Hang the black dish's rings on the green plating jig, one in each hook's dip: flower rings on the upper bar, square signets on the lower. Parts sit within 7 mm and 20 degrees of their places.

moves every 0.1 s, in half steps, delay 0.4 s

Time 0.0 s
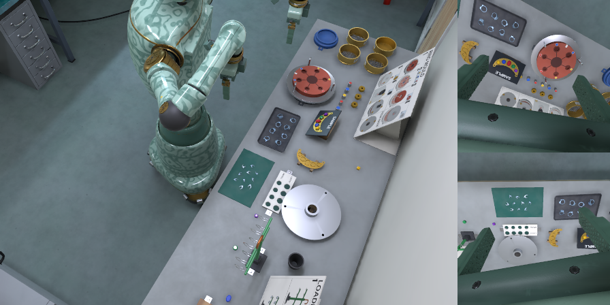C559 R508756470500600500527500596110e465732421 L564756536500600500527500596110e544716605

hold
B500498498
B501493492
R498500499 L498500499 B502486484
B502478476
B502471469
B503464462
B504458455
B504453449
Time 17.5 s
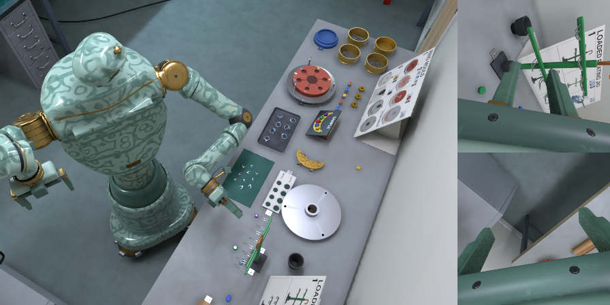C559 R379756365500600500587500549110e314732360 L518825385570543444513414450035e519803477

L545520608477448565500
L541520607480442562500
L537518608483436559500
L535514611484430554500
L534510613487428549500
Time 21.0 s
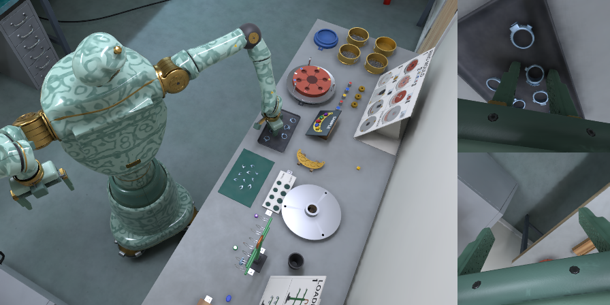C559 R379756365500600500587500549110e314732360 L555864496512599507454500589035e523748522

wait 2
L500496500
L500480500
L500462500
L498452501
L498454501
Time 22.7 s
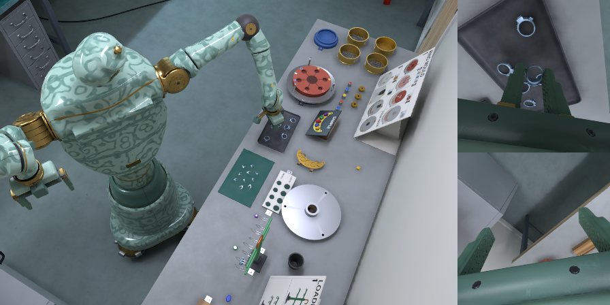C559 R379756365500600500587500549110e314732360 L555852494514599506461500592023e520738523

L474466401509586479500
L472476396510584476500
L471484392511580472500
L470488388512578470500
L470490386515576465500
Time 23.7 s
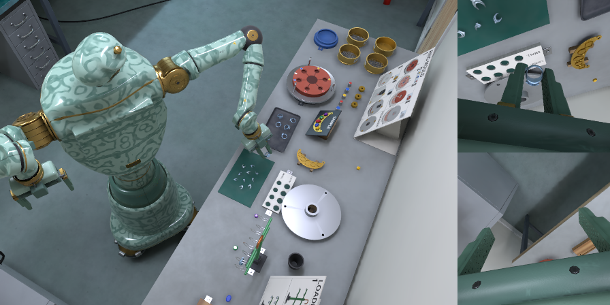C559 R379756365500600500587500549110e314732360 L543836446546587481581468550023e524749520

L460472397532562445500
L457472400536558442500
L457470400537552440500
L455470400539548439500
L453470399542544436500e479538388
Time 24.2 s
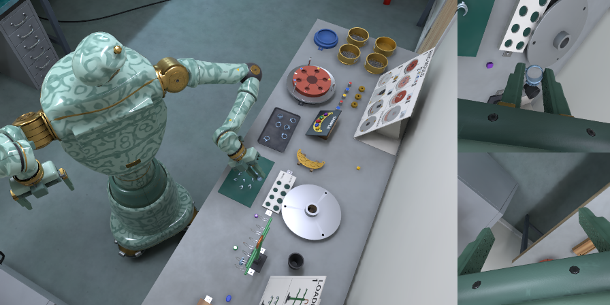C559 R379756365500600500587500549110e314732360 L533830415564568463566428481023e525788503

L455472399546540435500e480520385
L459472399548534434500e476506386
L463474400549530432500e475492389
L467472399551526431500e473480391
L472472402552520433500e471470396
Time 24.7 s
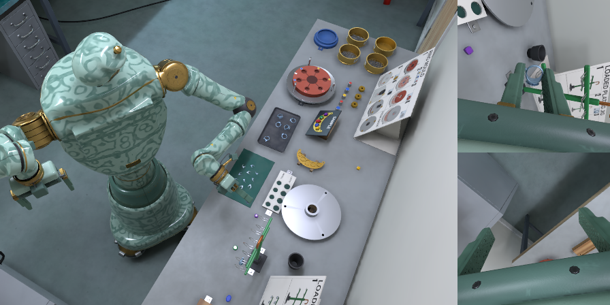C559 R379756365500600500587500549110e314732360 L523823391577546455510422438023e520801480

L481474412547514439500e471464411
L488478429540508449500e473464427
L492484444532504460500
L496488457527502470500
L500494477516502483500
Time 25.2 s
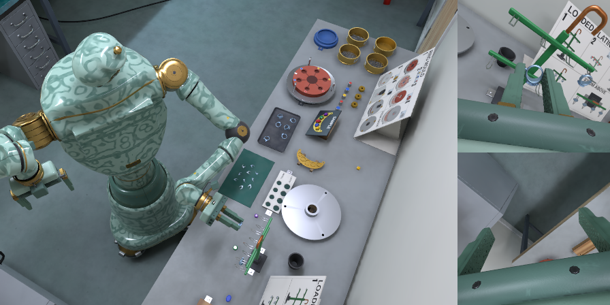C559 R379756365500600500587500549110e314732360 L514814362586515451456474414023e512797446

hold
L501502502
hold
L502500499
L516498491498500501500
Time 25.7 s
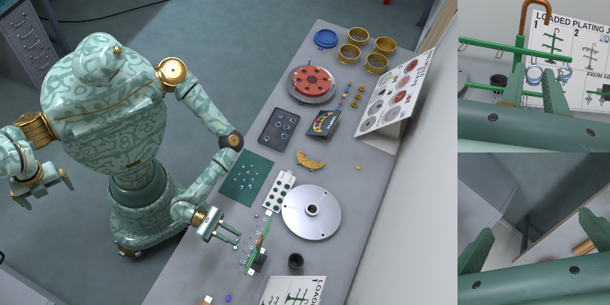C559 R379756365500600500587500549110e314732360 L512811353587504451451502413023e507792437

L532500482496500501500
L536504481
L531510485
L522514490501500502500
L514514492
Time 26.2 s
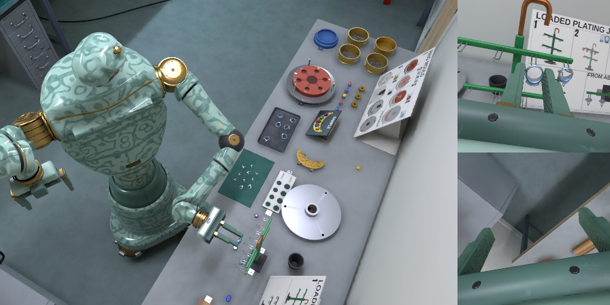C559 R379756365500600500587500549110e314732360 L515811352587503451451501413024e508791437

L507508496
hold
hold
hold
L501502502500500500512
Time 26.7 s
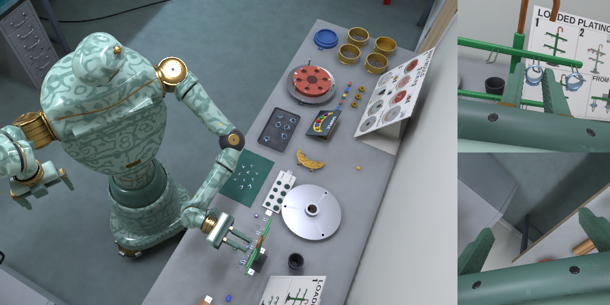C559 R379756365500600500587500549110e314732360 L521814348587504451451500413023e508789435

hold
hold
hold
L490498507
L471498516
L463504538494502510500
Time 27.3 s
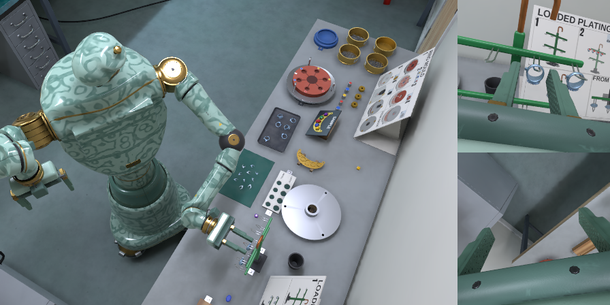C559 R379756365500600500587500549110e314732360 L521815348587504451451500413035e508789435

L470508563483504528500e529522550
L488514589472502547500e548522580
L505520607464500562500e555520607
L521524617459496570500e558512625
L533522617460488572500e554496632
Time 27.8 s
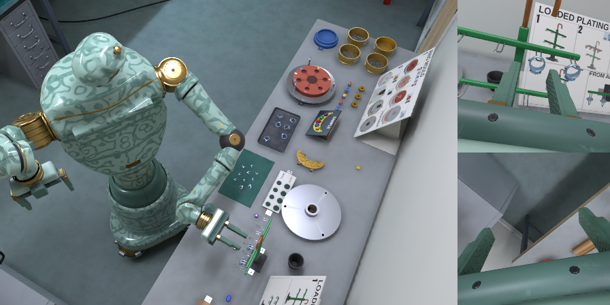C559 R379756365500600500587500549110e314732360 L515816355585509449450491414035e510793441

L543522617464482571500e548478634
L552520616466476570500e541458636
L556522615469468567500e533444632
L559522614473462566500
L561524614475458565500
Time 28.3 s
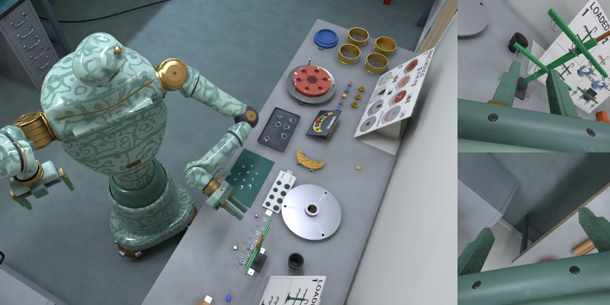C559 R379756365500600500587500549110e314732360 L519821381575537445471443423035e522795465

L559524614476452563500
L555524613480448560500
L551522614483444559500
L550520617485440556500
L546516618486436552500
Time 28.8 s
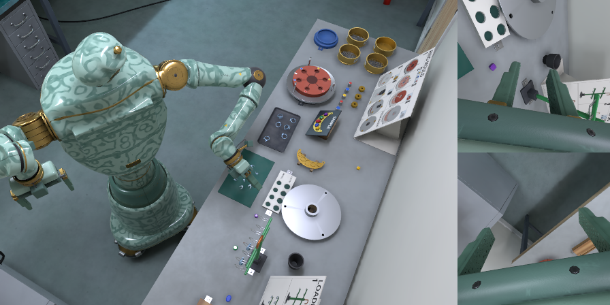C559 R379756365500600500587500549110e314732360 L534827411561564453534425443035e529780499

L544516618486434546500
L544514618487434541500
L545514620488432539500e463442544
L546514620488430537500
L547520615488428532500
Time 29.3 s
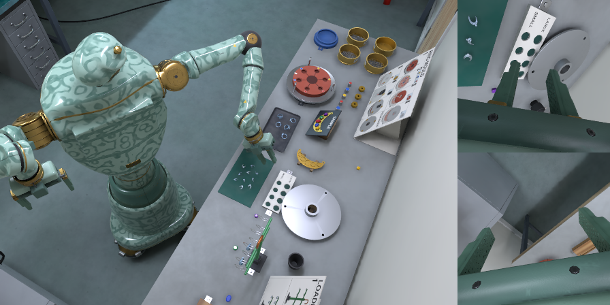C559 R379756365500600500587500549110e314732360 L547833441544584470586450487035e524756521

L547528614492428529500
L544540610494426529500
L543550606493424527500
L537558593496428522500
L529560579499436517500
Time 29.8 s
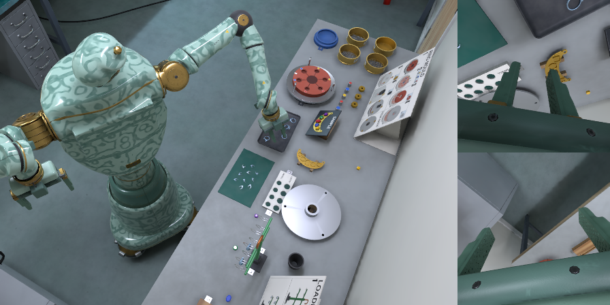C559 R379756365500600500587500549110e314732360 L559837471529594483586482549035e515741531

L519554561500446515500
L514544548501458510500
L507530533502472506500
hold
hold
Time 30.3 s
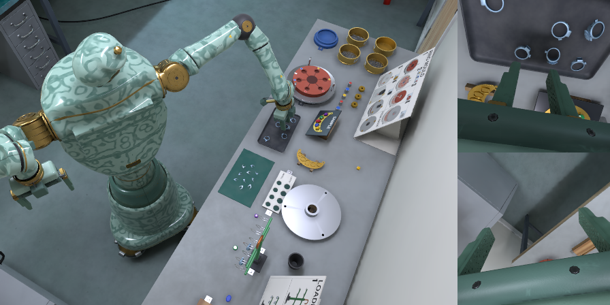C559 R379756365500600500587500549110e314732360 L568852496517598493542499591035e517744529

L500498500500500500500
hold
L500500500
L501510498
L505526496502504499500
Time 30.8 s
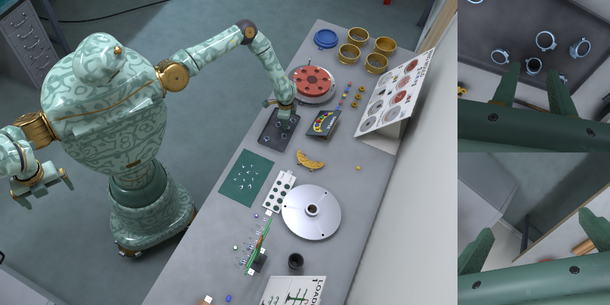C559 R379756365500600500587500549110e314732360 L569857501514599496526500597035e519748527

L508534498502506499500
L506532500
L504522501
L500510500
hold
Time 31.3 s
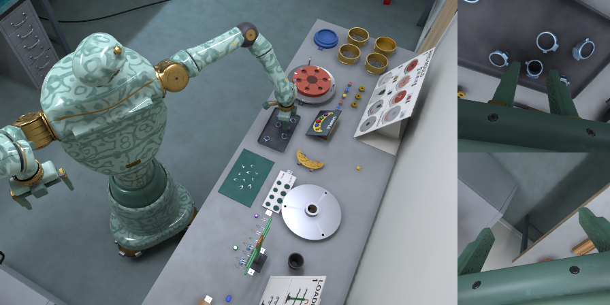C559 R379756365500600500587500549110e314732360 L570860500513599496527500596035e520750526

hold
hold
L500500500500500500465
hold
hold
hold
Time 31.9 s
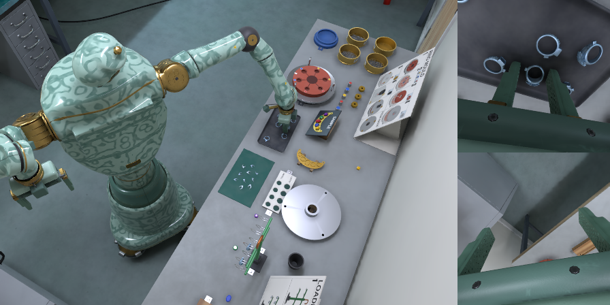C559 R379756365500600500587500549110e314732360 L571864500514599496528500596035e522754525

L501496502
L501480502
L500462500
L498452501
L498454501
L500470500
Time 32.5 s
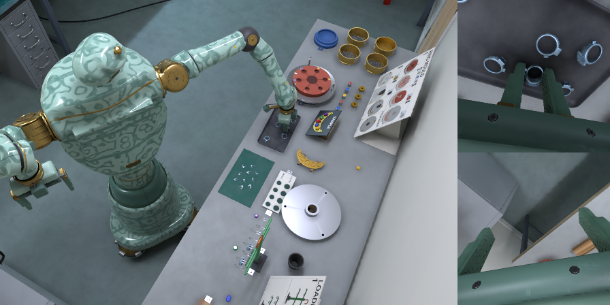C559 R379756365500600500587500549110e314732360 L571864501513599496528500596023e522754525

hold
hold
hold
L494486485499514498500e493496510
L489468468500532492500
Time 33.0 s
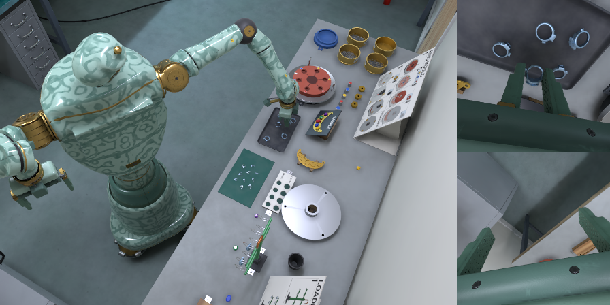C559 R379756365500600500587500549110e314732360 L571854501514599496528500596023e519747528

L483450447500552485500
L476442430503568481500
L469442413506576477500
L464450404507578475500
L460462397509576473500e499502502
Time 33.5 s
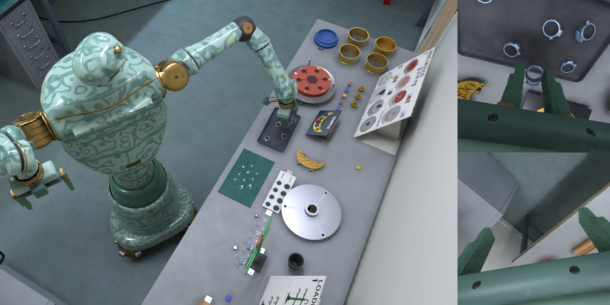C559 R379756365500600500587500549110e314732360 L570850496517598494543498590023e518746529

L457470394510572470500e507516496
L456478390512570468500e517528487
L458482389513568465500e525540478
L460484389514566463500
L458484389518564460500
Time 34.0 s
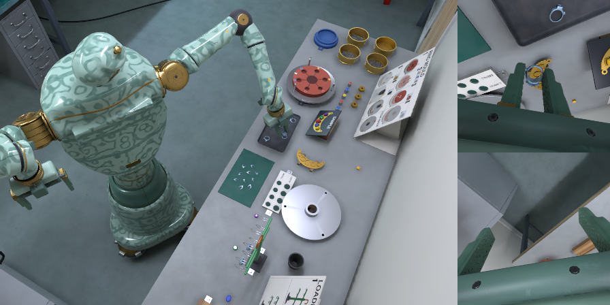C559 R379756365500600500587500549110e314732360 L561837472531594484587478543023e515740531

L458482389519562455500
L458478387519560451500
L456474390521558448500
L453472393522554446500
L450472396523550443500
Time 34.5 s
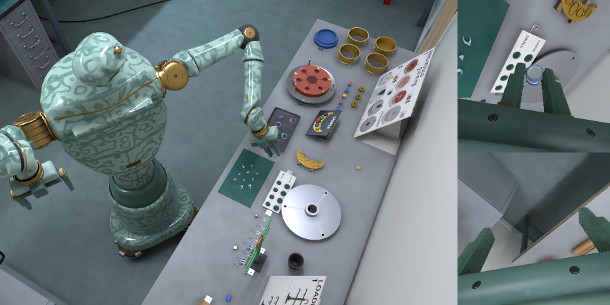C559 R379756365500600500587500549110e314732360 L549832440550582471579443478023e523755522

L446472399525546441500
L444472399528542438500e499584394
L446474397532538437500
L450474396533534434500
L452474397535528434500
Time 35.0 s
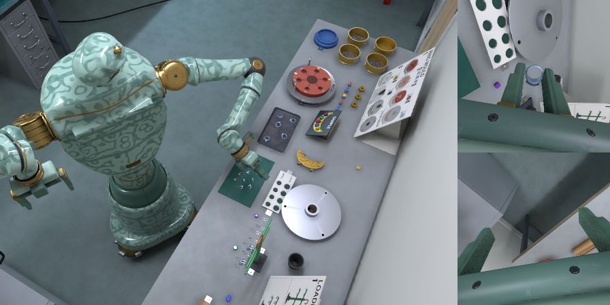C559 R379756365500600500587500549110e314732360 L538825415567562459531427439023e528774506

L456472396539524431500
L464470396539518431500e467512383
L474472408534512436500e469496397
L481476420530508446500e472488414
L489482439525504457500e475488434
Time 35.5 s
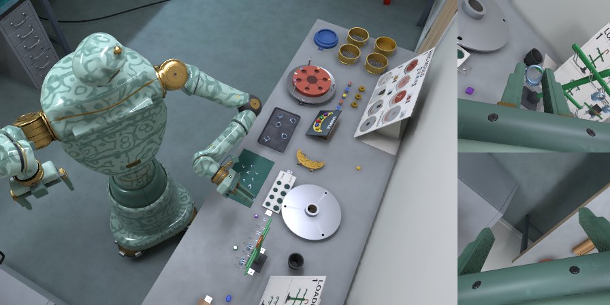C559 R379756365500600500587500549110e314732360 L525818388581533451471450419023e525793477

L495486454520500467500e482488451
L499494475512500482500
hold
hold
hold
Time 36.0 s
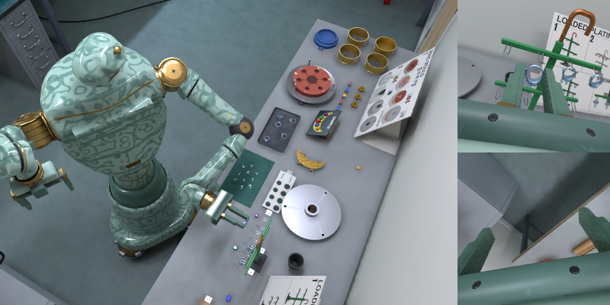C559 R379756365500600500587500549110e314732360 L519812367586505450450495414023e517793451

hold
hold
L516500491499500502500
L532502482
L536506479
L529510484
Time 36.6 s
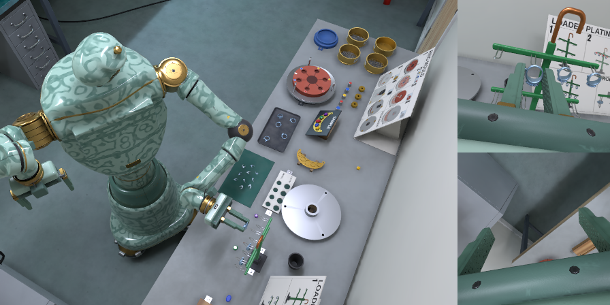C559 R379756365500600500587500549110e314732360 L519811365586502450450500414023e516792448

L522512490
L517514493
hold
hold
L500502500501500502500
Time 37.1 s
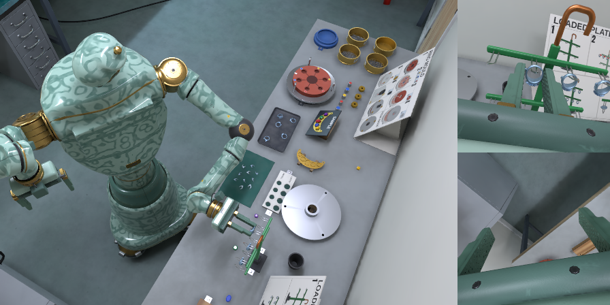C559 R379756365500600500587500549110e314732360 L526813361586503450450499414023e516789447

hold
L500502500501500502512
hold
hold
L501498502
L497498503
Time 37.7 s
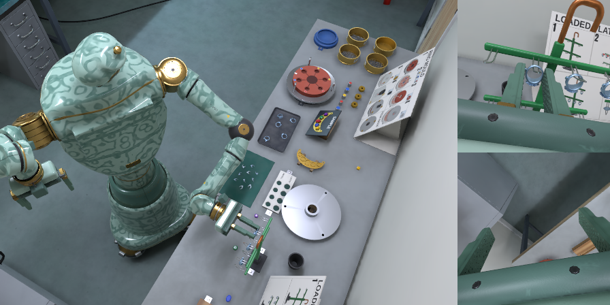C559 R379756365500600500587500549110e314732360 L528814360586503450450499414023e516789446

L482498511
L467500524499500502500
L466506549496502516500
L477512573494504531500e528506563
L496520597491504548500e545492591
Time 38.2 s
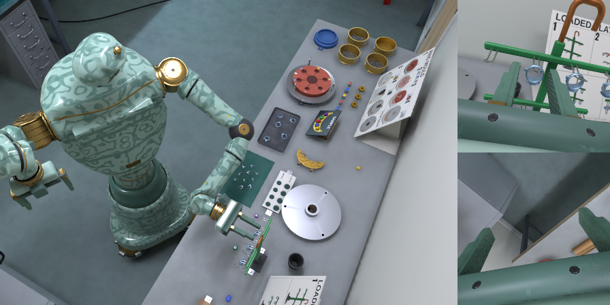C559 R379756365500600500587500549110e314732360 L528815360586504450450499414035e516789447

L513526611486500562500e551478614
L525526618486494566500
L531524618487490566500
L538524618491482565500
L544524619493476564500
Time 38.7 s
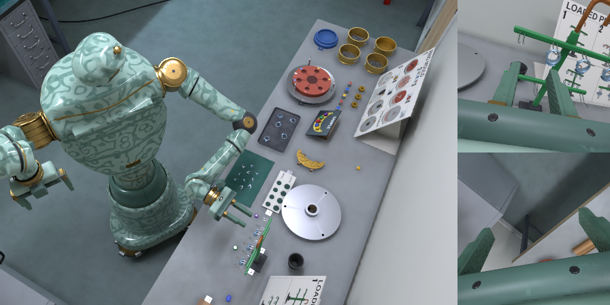C559 R379756365500600500587500549110e314732360 L522817374583519447449485415035e521791459

L548522617493472562500
L550522617494468558500
L548522619497462555500
L545522620498460552500
L541520622498458551500
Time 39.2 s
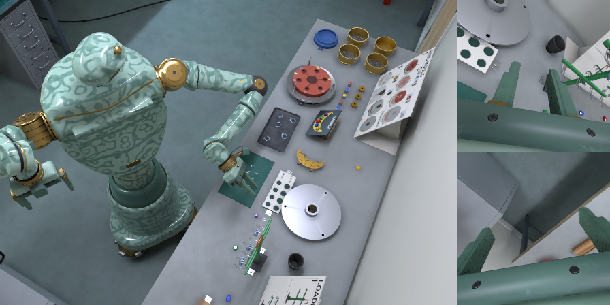C559 R379756365500600500587500549110e314732360 L530824404566557451478453415035e530778493

L537518623499456546500
L533516624497454542500e452444572
L531516624499452540500
L531512624498452538500
L532512626497452534500
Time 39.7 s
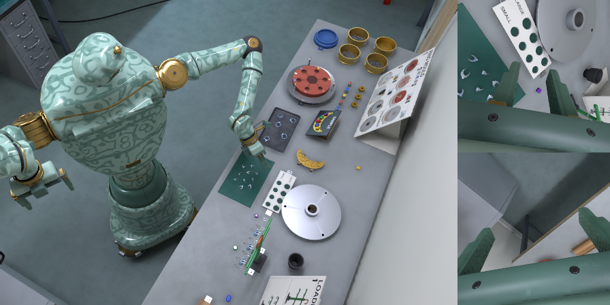C559 R379756365500600500587500549110e314732360 L542830435545583466531451419035e524757521

L532514626498452530500
L533516624498450530500e470478525
L534522621497450528500e478490519
L533532617499448525500e489502512
L532546614500448523500
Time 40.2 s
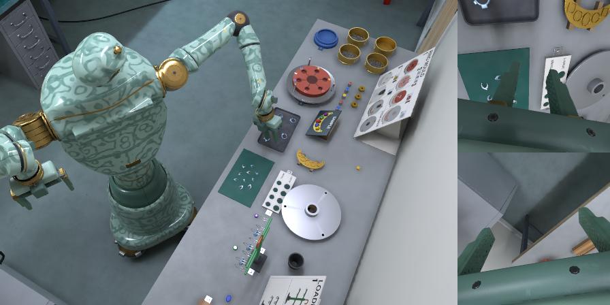C559 R379756365500600500587500549110e314732360 L551834468525595479576468443035e511744536

L530556606500448521500
L524562591499452517500
L517560574500460515500
L512552557501468510500
L510538541502476506500
